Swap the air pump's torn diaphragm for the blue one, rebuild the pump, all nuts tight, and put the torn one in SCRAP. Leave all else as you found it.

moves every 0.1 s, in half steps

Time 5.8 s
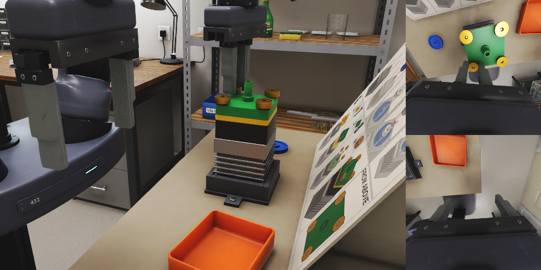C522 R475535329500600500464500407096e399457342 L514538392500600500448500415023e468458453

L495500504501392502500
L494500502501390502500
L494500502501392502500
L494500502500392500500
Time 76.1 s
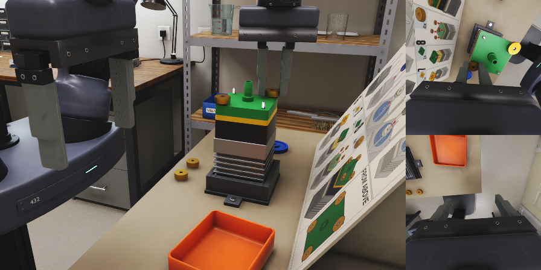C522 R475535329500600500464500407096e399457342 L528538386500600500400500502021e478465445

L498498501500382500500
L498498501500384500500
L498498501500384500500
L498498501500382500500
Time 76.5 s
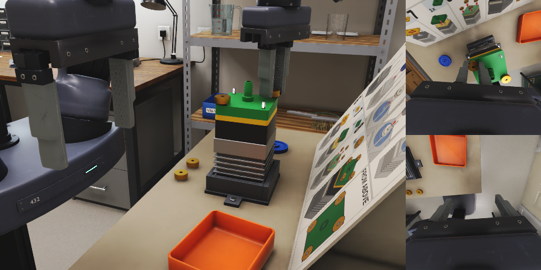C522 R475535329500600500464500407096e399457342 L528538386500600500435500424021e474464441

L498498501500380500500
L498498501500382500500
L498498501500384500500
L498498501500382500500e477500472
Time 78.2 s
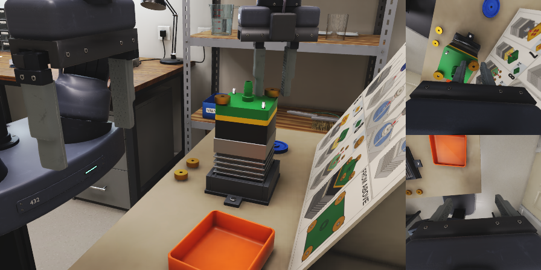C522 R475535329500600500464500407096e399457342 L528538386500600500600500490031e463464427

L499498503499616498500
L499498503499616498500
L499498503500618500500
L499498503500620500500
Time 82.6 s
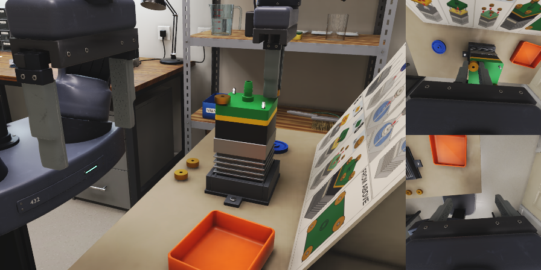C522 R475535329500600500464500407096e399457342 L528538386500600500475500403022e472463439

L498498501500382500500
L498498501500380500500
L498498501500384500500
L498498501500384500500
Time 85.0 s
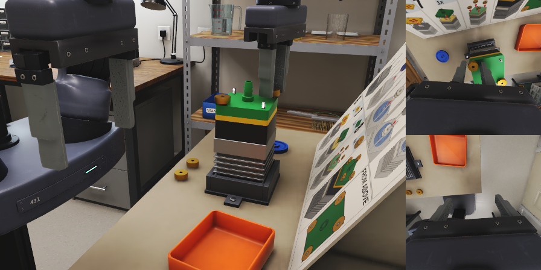C522 R475535329500600500464500407096e399457342 L528538386500600500439500421031e474464441

L498500501500616500500
L499500503500618500500
L497498503500618500500
L496498501500616500500
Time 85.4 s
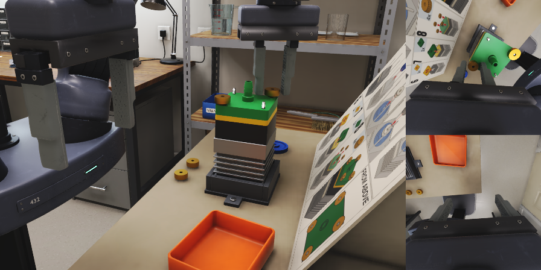C522 R475535329500600500464500407096e399457342 L528538386500600500400500508031e478465445

L498500501500618500500
L500500500500620500500
L499498503500616500500
L499498503500618500500e512508509
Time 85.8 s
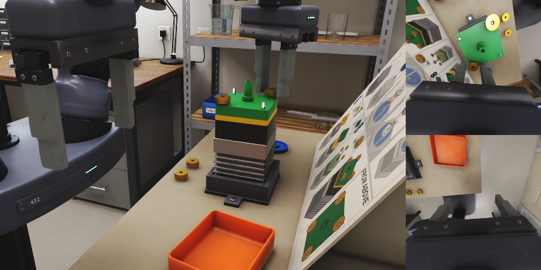C522 R475535329500600500464500407096e399457342 L528538386499600500445499583031e482467448

L498500501499618498500
L497500499499618498500
L498498501500616500500
L499498503500610500469
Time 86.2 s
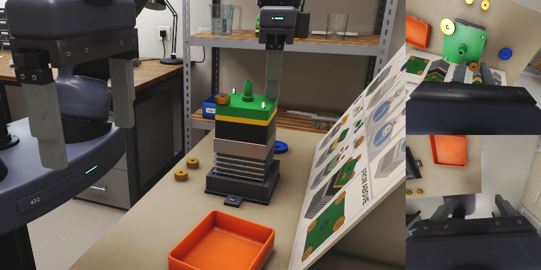C522 R475535329500600500464500407096e399457342 L528538386500600500530500595031e485469451

L499498503500570500500
L498498501500524500500
L498498501
hold
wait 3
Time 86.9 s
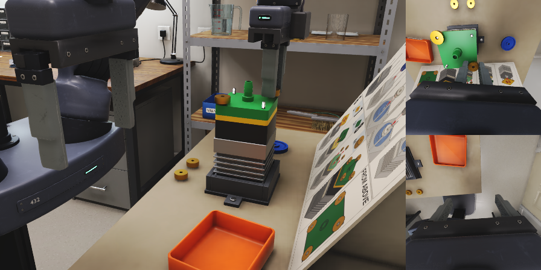C522 R475535329500600500464500407096e399457342 L528538386500600500549500587023e486470452

L498498501500450500500
L498498501500400500500
L498498501500384500500
L498498501500384500500
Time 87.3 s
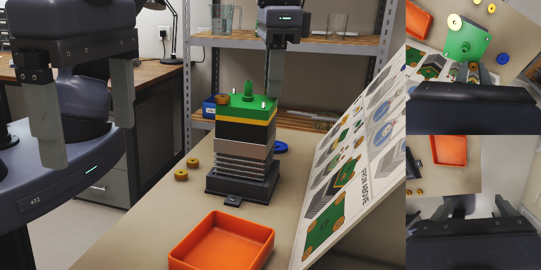C522 R475535329500600500464500407096e399457342 L528538386500600500492500600023e484468450

L498498501500382500500
L498498501500384500500
L498498501500380500500
L498498501500382500500
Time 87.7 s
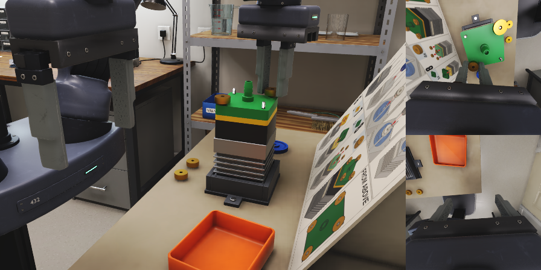C522 R475535329500600500464500407096e399457342 L528538386500600500416500555023e480466447

L498498501500384500500
L498498501500382500500
L498498501500382500500
L498498501500384500500
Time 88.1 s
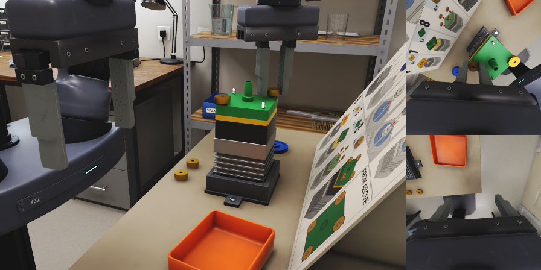C522 R475535329500600500464500407096e399457342 L528538386500600500402500480023e476465443

L498498501500384500500
L498498501500386500500
L498498501500384500500
L498498501500382500500
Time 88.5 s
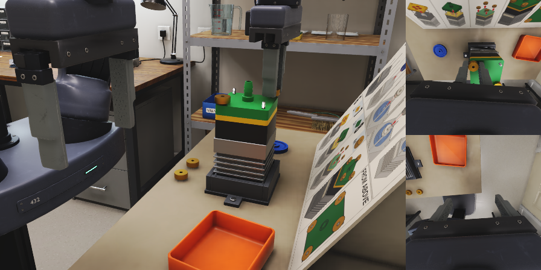C522 R475535329500600500464500407096e399457342 L528538386500600500465500406023e473463440

L498498501498382501500e480498473
L498498501500380500500
L498498501500382500500
L498498501500382500500
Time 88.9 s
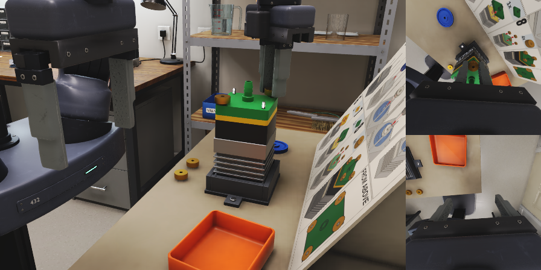C522 R475535329500600500464500407096e399457342 L528538386500600500552500414023e468463434

L498498501500384500500
L498498501500382500500
L498498501500382500500
L498498501500392500510
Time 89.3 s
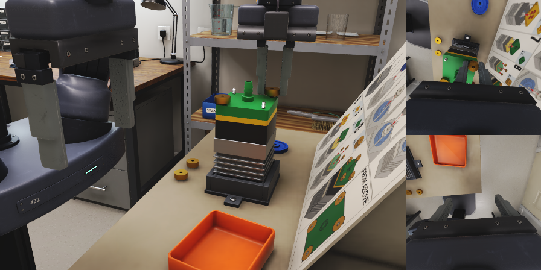C522 R475535329500600500464500407096e399457342 L528538386500600500599500487023e464463429

L498498501500434500508
L498498501499476498500
hold
L499500504500508500500
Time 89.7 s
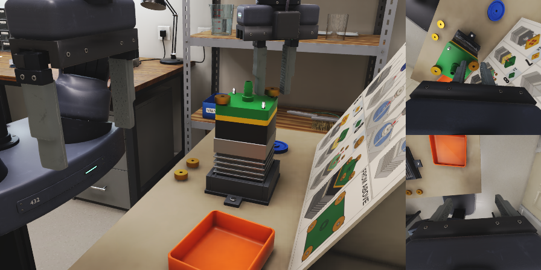C522 R475535329500600500464500407096e399457342 L528537386500600500599500517031e462464427

L499500503500548500500
L499498503500590500500
L499498503500612500500
L499498503500612500500
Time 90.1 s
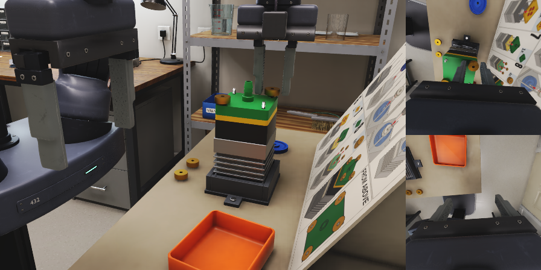C522 R475535329500600500464500407096e399457342 L528538386500600500592500462031e465463431

L498498501500614500500
L498498501500612500500
L499500503500612500500
L499500503500612500500
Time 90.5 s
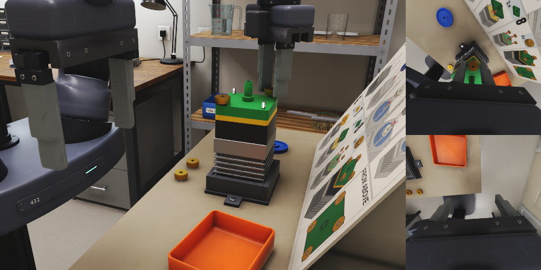C522 R475535329500600500464500407096e399457342 L528537386500600500531500405031e469463436

L498498501500612500500
L498498501500610500500
L499498503500614500500
L499498503500614500500
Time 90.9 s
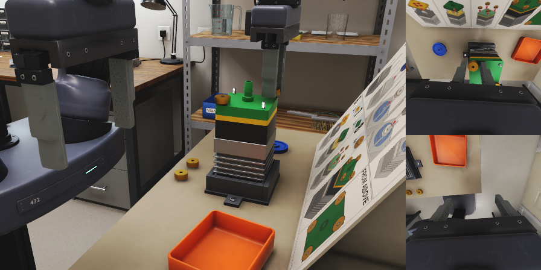C522 R475535329500600500464500407096e399457342 L528538386500600500448500415031e474464441

L498498501500612500500
L498500501500610500500
L499500503499612498500
L499498503499612498500e512504510
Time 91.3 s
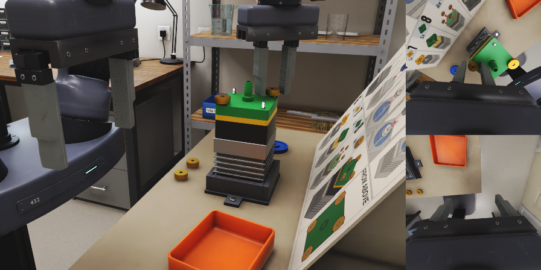C522 R475535329500600500464500407096e399457342 L528538386500600500404500473031e477465445

L498498501500610500500
L498500501500612500500
L499500503500614500500
L496498501500610500500
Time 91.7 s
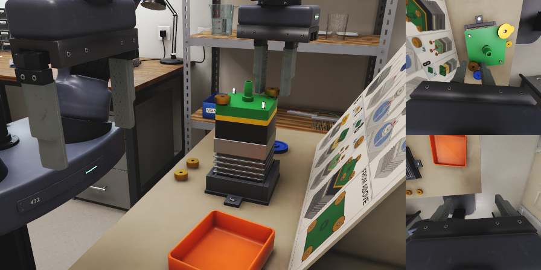C522 R475535329500600500464500407096e399457342 L528538386500600500416500554031e480466447

L498498501500614500500
L498500501500604500469
L498500501499562498500
L499498503499524498500
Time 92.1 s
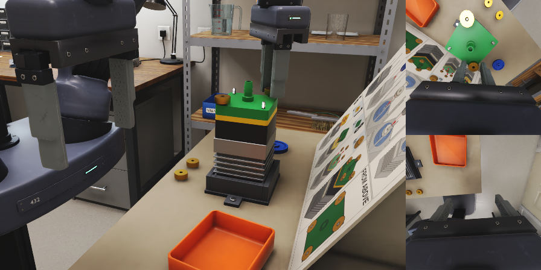C522 R475535329500600500464500407096e399457342 L528538386499600500479500598031e483468450

L499496503500504500500
L498498501
hold
L498500501500492500500
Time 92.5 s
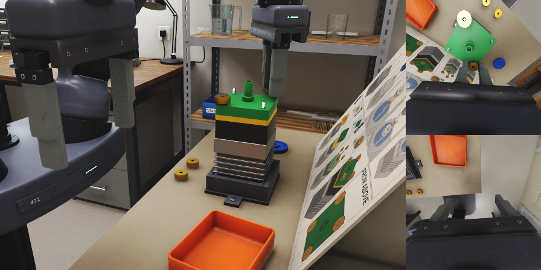C522 R475535329500600500464500407096e399457342 L528537386500600500484500599023e483468450

L498500501500452500500
L498500501500410500500
L498500501500390500500
L498500501500388500500
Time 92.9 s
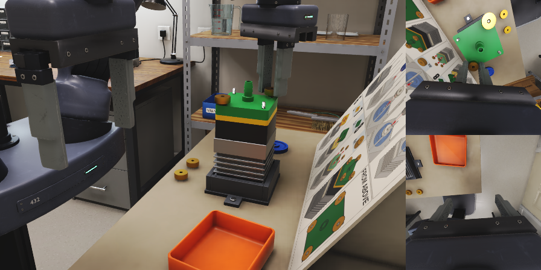C522 R475535329500600500464500407096e399457342 L528537386500600500433500575023e481467448

L498500501500388500500
L498500501500390500500
L498500501500388500500
L498500501500388500500
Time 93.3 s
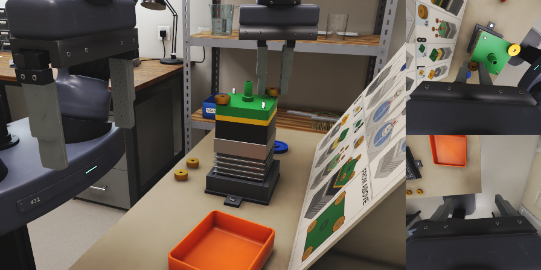C522 R475535329500600500464500407096e399457342 L528537386500600500400500499023e478465445

L498500501498388501500
L498500501498388501500
L498500501500388500500
L498500501500390500500
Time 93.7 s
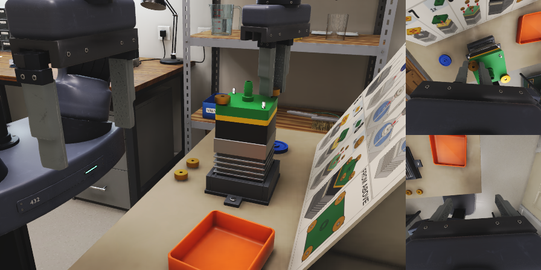C522 R475535329500600500464500407096e399457342 L528537386500600500436500424023e474464441

L498500501498390501500e480496475
L498500501498386501500
L498500501500386500500
L498500501500388500500
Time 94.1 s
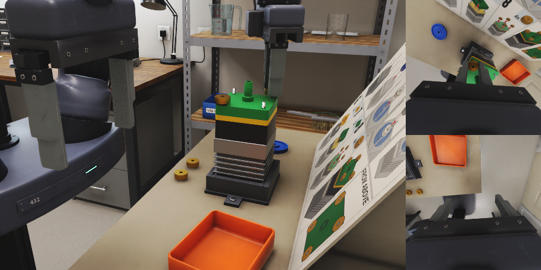C522 R475535329500600500464500407096e399457342 L528537386500600500505500400023e470463436

L498500501498390501500
L498500501500390500500
L498500501500390500500
L498498501500392500500
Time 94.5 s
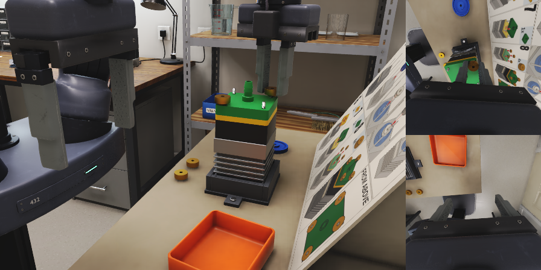C522 R475535329500600500464500407096e399457342 L528537386500600500584500446023e466463432

L498496501500410500500
L498494501500430500500
L498494501499462498500
L498496501499488498500
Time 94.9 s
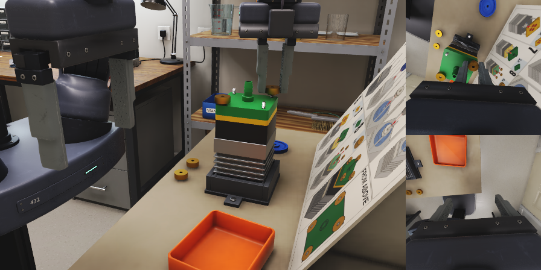C522 R475535329500600500464500407096e399457342 L528537386500600500600500495023e463463428

hold
hold
L499488503
L495478504500504500500
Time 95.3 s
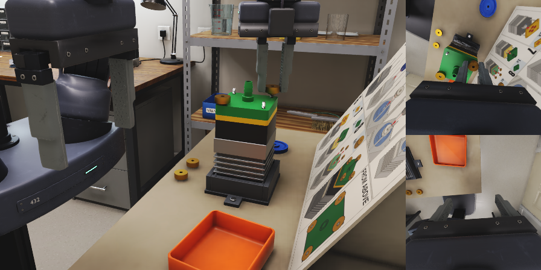C522 R475535329500600500464500407096e399457342 L528536386500600500600500496023e463463429

L481474518500526500500
L461476533500552500500
L439482554500574500500
L420494572500590500500
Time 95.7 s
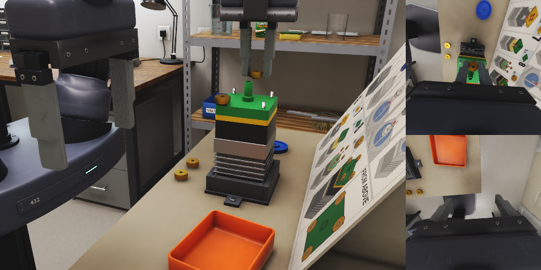C522 R475535329500600500464500407096e399457342 L520531393501600500592499461023e458457440

L415514576501596502500
L419534574501600502500
L439564554502598499500
L456592537502598499500
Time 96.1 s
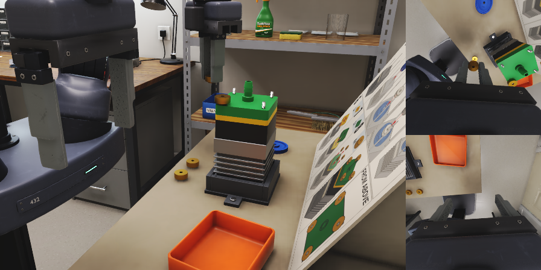C522 R475534329500600500464500407096e399457342 L504539408501600500540499408023e453453461

L479606518501596502500
L492612507500596500500
L497600503500574500500
L496584501500552500500
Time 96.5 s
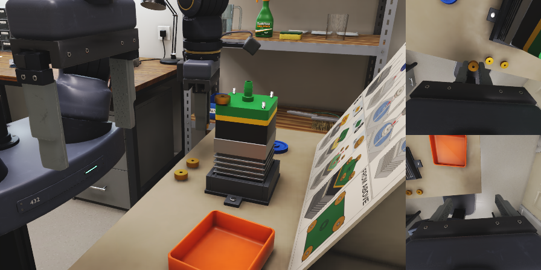C522 R475535329500600500464500407096e399457342 L501563410500600500475500403023e460455456

L498564501500528500500
L498542501
L498528501
L500516500499500498511
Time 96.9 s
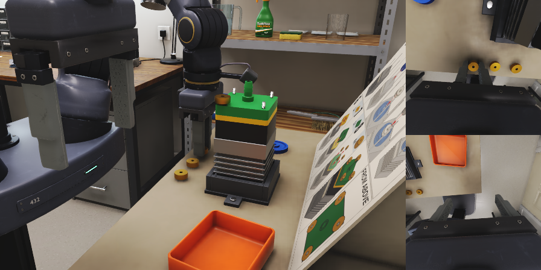C522 R475535329500600500464500407096e399457342 L501574410500600500463500407023e465458449

L499506503
hold
hold
hold
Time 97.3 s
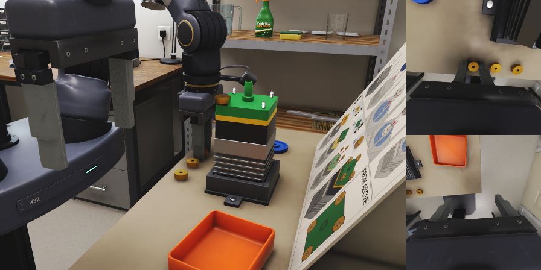C522 R475535329500600500464500407096e399457342 L501575410500600500463500407033e465458449

hold
hold
hold
L500488500
L500476500
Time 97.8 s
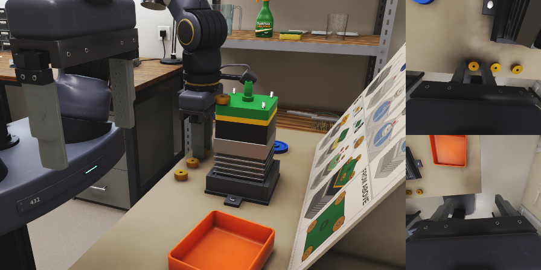C522 R475535329500600500464500407096e399457342 L501574410500600500463500407034e465458449

L498462501
L498450501500504500500
L498436501500526500500
L498428501500552500500
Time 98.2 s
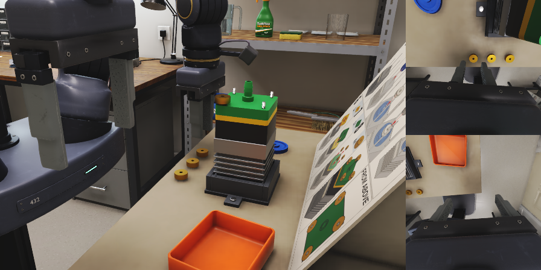C522 R475535329500600500464500407096e399457342 L501562410500600500450500413034e461455456

L499424503500578500500
L499426503500596500500
L499424498500604500500
L502426493500604500500
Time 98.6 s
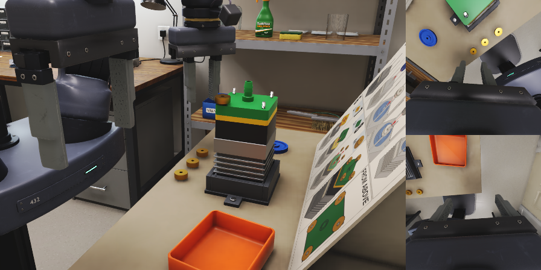C522 R475535329500600500464500407096e399457342 L501545410500600499405500467034e458454467

L503430484500606500500
L505436473502608499500
L508446457502608499500e511502472
L512460445500606500500
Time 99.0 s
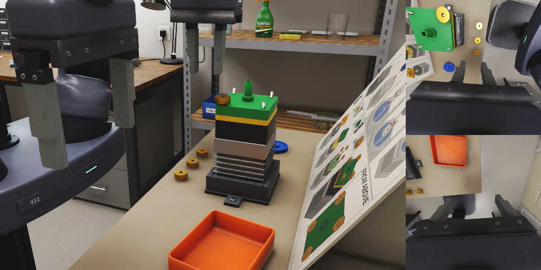C522 R475535329500600500464500407096e399457342 L503532402500600500412500547034e459455466

L513476436500606500500
L513490431500606500500
L514498427500606500500
L514502429499606498500
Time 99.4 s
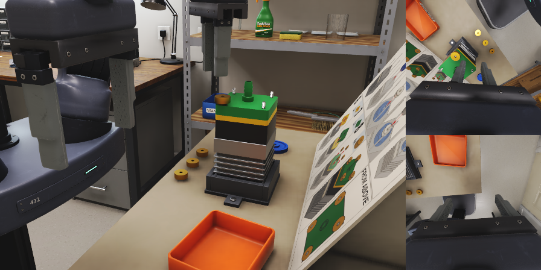C522 R475535329500600500464500407096e399457342 L506530386500600501473499596034e467458455

L513510438497604499500
L509520450498594501500
L504530471500560500500
L499532492499520498500
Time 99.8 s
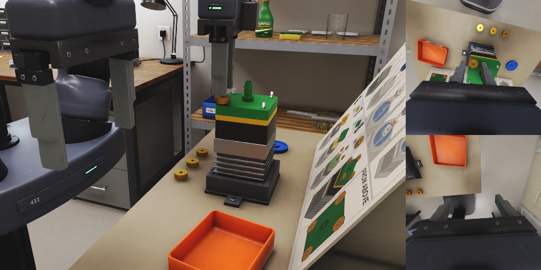C522 R475535329500600500464500407096e399457342 L508535377500600501528499596034e474463447

L498524501
L499514503498498501466
hold
hold
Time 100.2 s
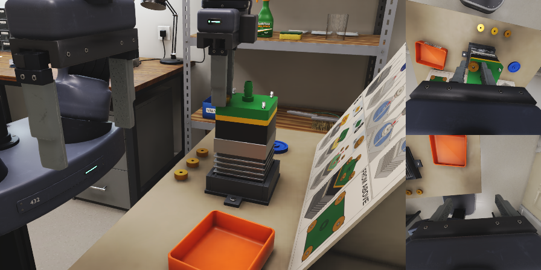C522 R475535329500600500464500407096e399457342 L508538377499600500528500596025e475463447

L499498503499500498500
hold
hold
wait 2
L498498501500454500500
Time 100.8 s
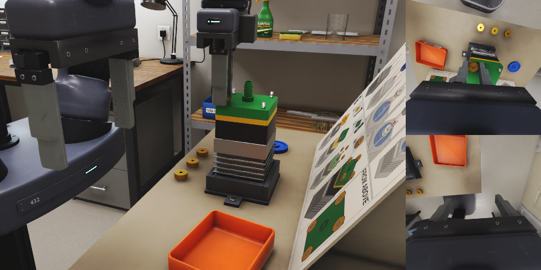C522 R475535329500600500464500407096e399457342 L508538377500600500528500596023e475463447

L498498501500408500500
L498498501500392500500
L499498503500392500500e477492483
L499498503500392500500
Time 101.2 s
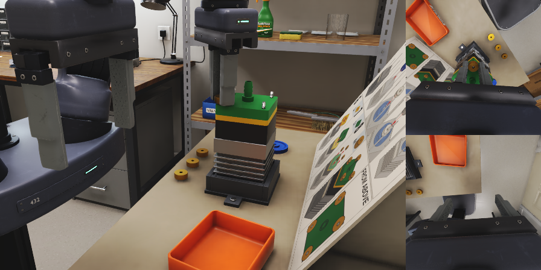C522 R475535329500600500464500407096e399457342 L508538377500600500454500589023e471461444

L499498503500390500500
L499498503500388500500
L499498503500392500500
L499498503500394500500
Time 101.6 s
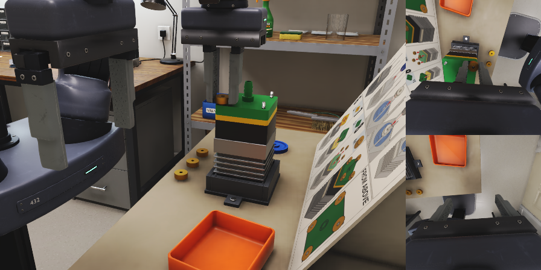C522 R475535329500600500464500407096e399457342 L508538377500600500403500525023e466460441

L499498503500390500500
L499498503500390500500
L497498503500392500500e477496478
L497498503498390501500
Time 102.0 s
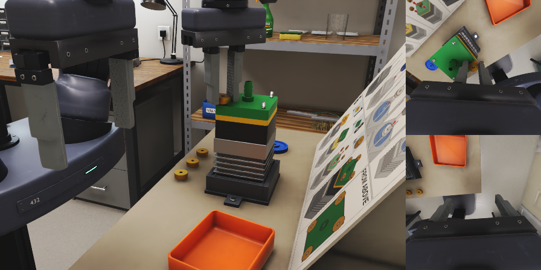C522 R475535329500600500464500407096e399457342 L508538377500600500416500446023e462459438

L497498503498390501500
L497498503501390502500
L496498501501392502500
L496498501500392500500
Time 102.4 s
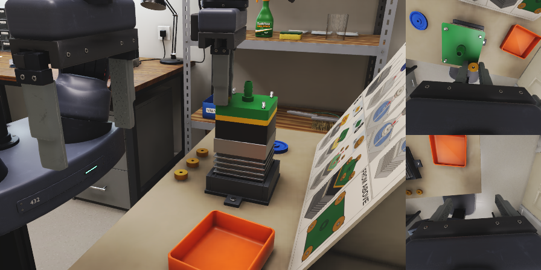C522 R475535329500600500464500407096e399457342 L508538377500600500485500401023e457459433

L496498501500392500500e473504474
L496498501498388501500
L496498501498390501500
L496498501500390500500
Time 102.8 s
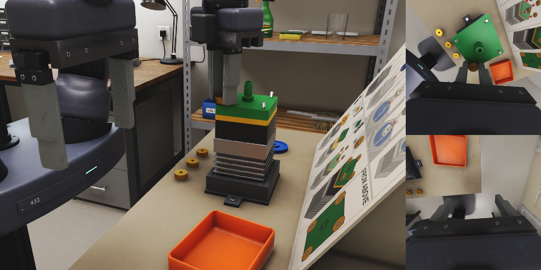C522 R475535329500600500464500407096e399457342 L508538377500600500563500422023e451459428

L498498501500390500500
L498498501500392500500e472510465
L498498501500400500510
L498498501500438500508
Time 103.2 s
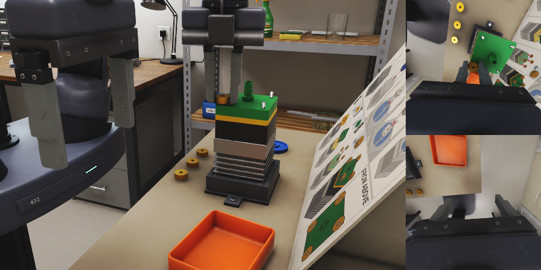C522 R475535329500600500464500407096e399457342 L508538377500600500600500492023e446461422

L498498501500478500500
hold
L499500503500508500500
L499500503500550500500
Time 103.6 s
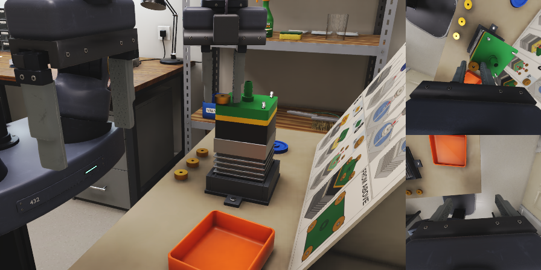C522 R475535329500600500464500407096e399457342 L508538377500600500600500500031e445461421

L499498503500594500500
L501498502499614498500
L499498503499618498500
L499498503500618500500
